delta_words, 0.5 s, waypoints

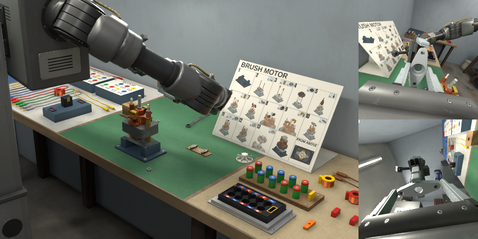R -45 558 1678, -81 -24 54, -18 97 16, 110. L -58 554 1688, 71 23 -66, -68 -1 -74, 41. Base. Camera 1678, 0 40 92, 100 -1 0

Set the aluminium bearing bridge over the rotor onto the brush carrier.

R right 23 down 6 near 16 L right 0 tipaway 0 close 6 B500500500
